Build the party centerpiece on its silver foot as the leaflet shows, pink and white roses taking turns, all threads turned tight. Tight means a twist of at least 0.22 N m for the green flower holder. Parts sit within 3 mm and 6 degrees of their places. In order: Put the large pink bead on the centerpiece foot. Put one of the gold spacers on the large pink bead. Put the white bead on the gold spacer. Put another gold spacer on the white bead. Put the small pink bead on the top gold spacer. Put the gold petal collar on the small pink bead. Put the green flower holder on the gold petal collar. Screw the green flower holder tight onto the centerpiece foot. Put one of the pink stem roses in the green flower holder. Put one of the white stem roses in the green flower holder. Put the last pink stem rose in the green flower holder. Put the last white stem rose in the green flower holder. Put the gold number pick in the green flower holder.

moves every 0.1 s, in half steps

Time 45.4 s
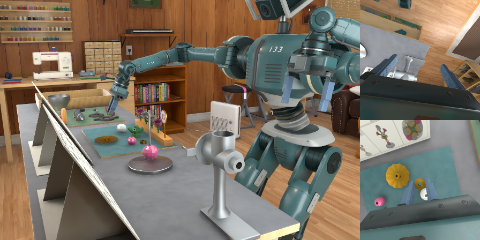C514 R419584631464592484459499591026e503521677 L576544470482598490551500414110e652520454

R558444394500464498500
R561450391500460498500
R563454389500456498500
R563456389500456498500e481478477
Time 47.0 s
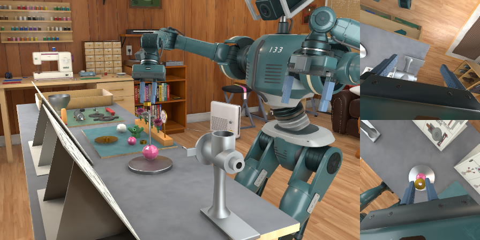C514 R471556542497593462400500508026e484504638 L576544470482598490551500414110e651520454

R510516482498496500500
R505514495
hold
hold
hold
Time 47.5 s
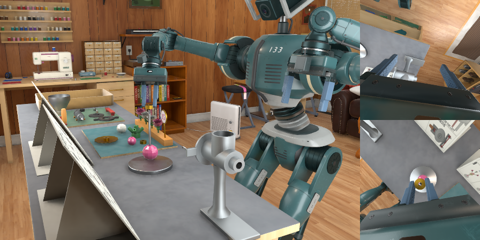C514 R472558540497592461400500507026e483504636 L576544470482598490551500414110e651520454

hold
hold
R498498500
hold
R498500500
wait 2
R500504502
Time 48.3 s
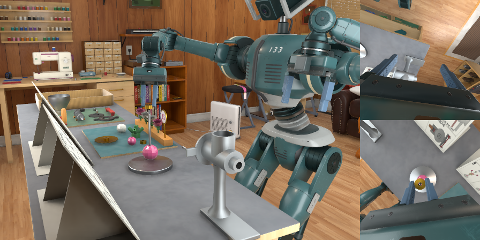C514 R471558540497592461400500507026e483505636 L576544470482598490551500414110e651520454

R503508504
R502512502
R500514500
R500514500
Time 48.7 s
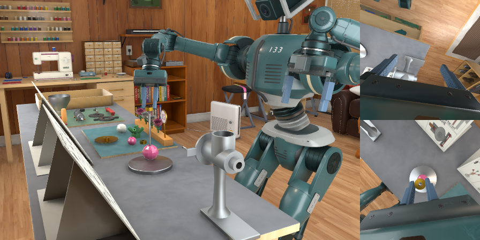C514 R471560541497592461400500508026e483505636 L576544470482598490551500414110e651520454

R500512502
hold
R500502500
hold
hold
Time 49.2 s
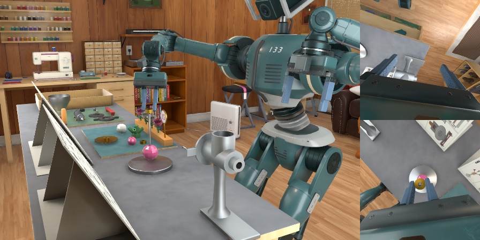C514 R471562541497592461400500508026e483506637 L576544470482598490551500414110e651520454

R500532500
R500566500
R500590502
R500596502e493534493
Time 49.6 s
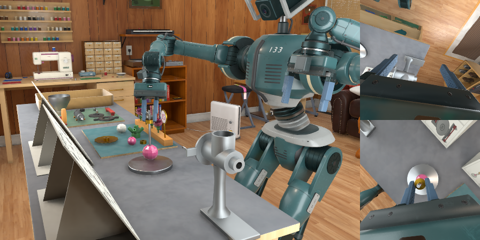C514 R471574541497592461400500508026e482511636 L576544470482598490551500414110e651520454

R500590500e494530489
R500576500
R500554500
R500532500
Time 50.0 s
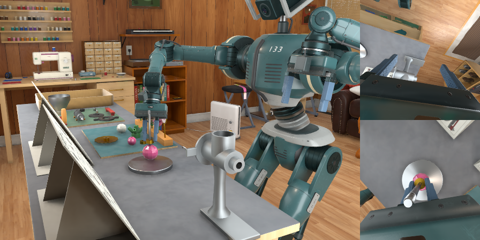C514 R471590541497592461400500508026e481517634 L576544470482598490551500414110e652520454

R500516502
hold
hold
R500502500502500500513
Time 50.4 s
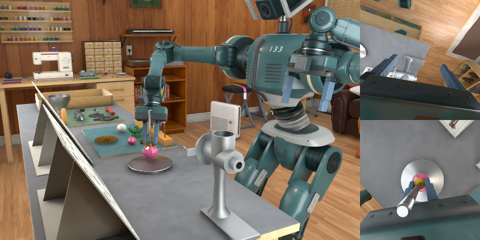C514 R471592541497592461400500508026e481518634 L576544470482598490551500414110e652520454

R500500500
R500498500
hold
hold
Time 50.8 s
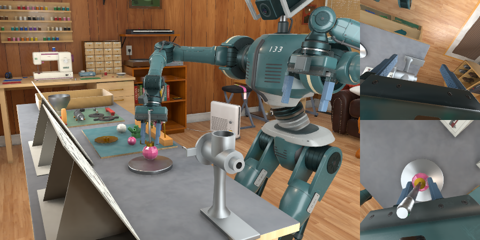C514 R471592541497592462400500508039e481518633 L576544470482598490551500414110e652520454

hold
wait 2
R500470500500500500525
R498442502
R492438520500506500500
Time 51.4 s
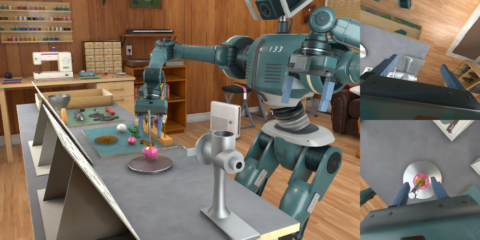C514 R471584542497592462400500508058e481516635 L576544470482598490551500414110e652520454

R480454543500512500500
R467466576500518500500
R454476605500526500500e532494594
R447486621500532500500e541498602
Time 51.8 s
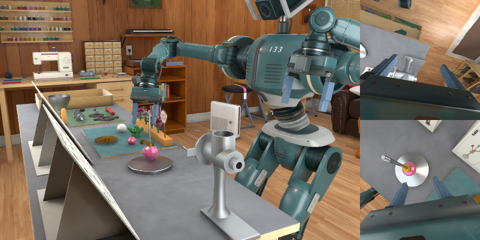C514 R463577560490592463403499524064e485513649 L576544470482598490551500414110e652520454

R444494626500538500500
R446502625500542500500
R446508625500544500500
R445510628500544500500
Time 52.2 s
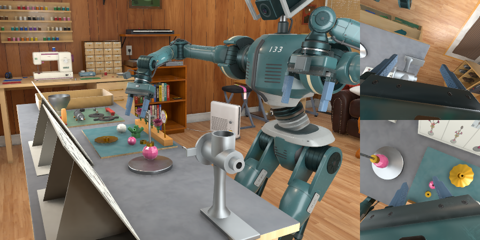C514 R451577587479592467415500553064e497517670 L576544470482598490551500414110e652520454

R445514628502544500500
R445518628502544500500
R444520626500544500500
R447526627500540500500
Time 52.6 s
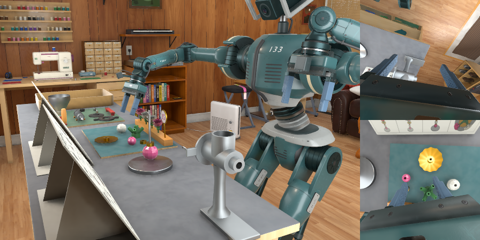C514 R440581615470592475437500578064e507521681 L576544470482598490551500414110e652520454

R448532625500536500500
R452538614500532500500
R461544598502526500500
R474546563502516502500
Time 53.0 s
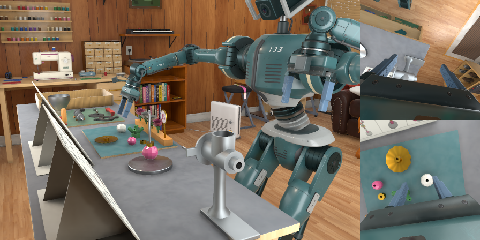C514 R430590638466592483455500589064e512524685 L576544470482598490551500414110e652520454

R486544531500508502500
R494526511
hold
hold
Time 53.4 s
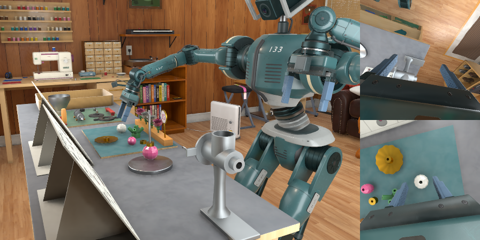C514 R429595640465592483457500590064e512524684 L576544470482598490551500414110e652520454

R502500498
R500506498
R498530498
R498556498
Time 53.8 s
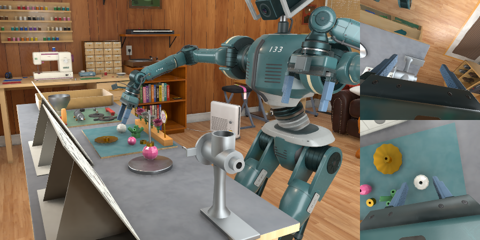C514 R429599640465592483457500590064e511524684 L576544470482598490551500414110e652520454

R498564498
R500554500
R500530500
R500510502
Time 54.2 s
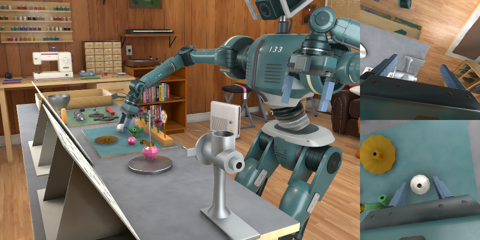C514 R429608640465592483457500590064e508525681 L576544470482598490551500414110e652520454

hold
hold
R500500498500500500460
R500500498500500500460
R500500500500500500460
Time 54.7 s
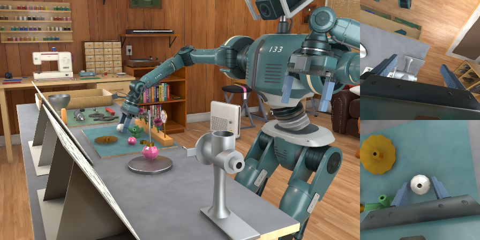C514 R429608640465592483457500590052e508525681 L576544470482598490551500414110e652520454

R500500500500500500460
R500500500500500500490
R500500500500500500490
R500500500500500500490
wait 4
R501470496500496500500
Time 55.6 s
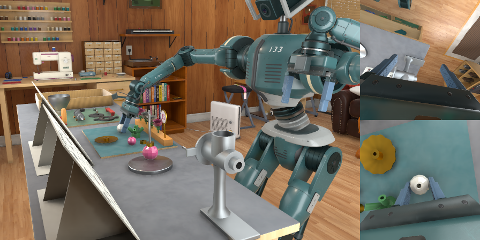C514 R429608640465592483457500590044e508525681 L576544470482598490551500414110e652520454

R504438489500494500500
R514416467500488500500
R525412442500482500500
R532416420500476500500
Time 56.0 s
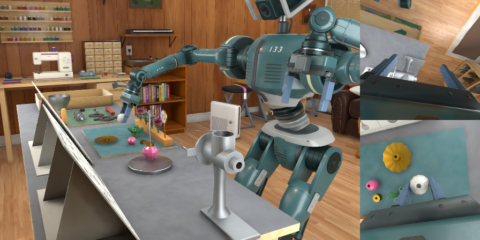C514 R432592633466592480449500586044e511524684 L576544470482598490551500414110e652520454

R538424404500470498500
R542432397500468498500
R545438393500466500500
R547444390500464500500e467482468
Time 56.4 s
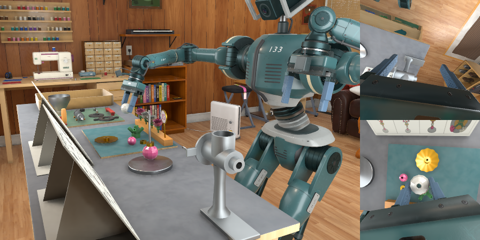C514 R441577612471592473431500572044e508522681 L576544470482598490551500414110e651520454

R547448390500462498500e461474461
R547452390500460498500e456478456
R548454388500460500500e455478448
R550458386500462500500
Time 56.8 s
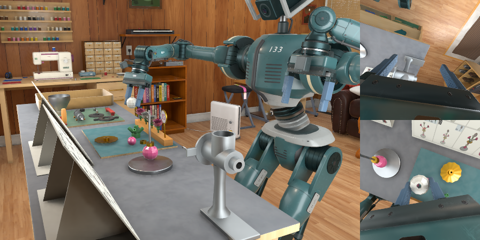C514 R451567588481592466413500549044e498517672 L576544470482598490551500414110e651520454

R548460388500464500500
R548462388500466500500
R550464386498468500500
R548468388498470500500e464470414
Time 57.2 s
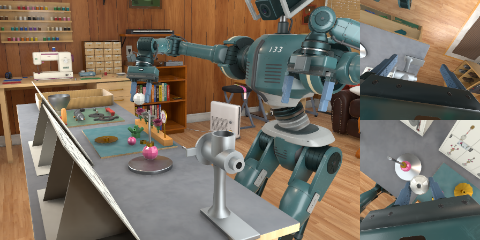C514 R461558563490592463403499525044e488512656 L576544470482598489551500414110e651520454

R547472392500474498500e470470412
R540478406500480500500e478478421
R532490428498486500500e485488438
R519504455
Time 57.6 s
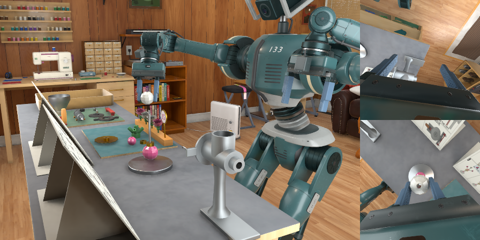C514 R470554543497592462400500509044e483507638 L576544470482598490551500414110e651520454

R508514480498498500500
R501514496
hold
hold
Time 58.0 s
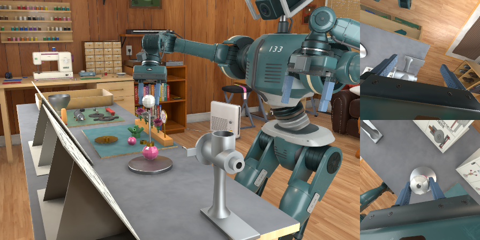C514 R471556540497592461400500508044e482507636 L576544470482598490551500414110e652520454

hold
R500506502
R500512502
R500516502
R500514502
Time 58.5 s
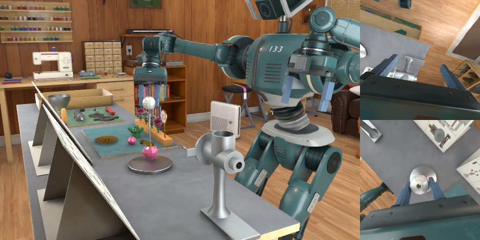C514 R471558541497592461400500508044e482508637 L576544470482598490551500414110e652520454

R500514502
R500512500
hold
hold
